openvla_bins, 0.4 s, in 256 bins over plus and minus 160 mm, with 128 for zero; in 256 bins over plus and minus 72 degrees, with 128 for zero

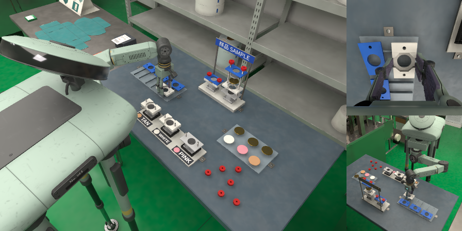R -44 -148 1308, 0 68 73, -74 49 -46, 53. Base. Camera 899, 0 -68 -73

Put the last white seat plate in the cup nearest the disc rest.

146 144 66 128 128 128 97 128 128 128
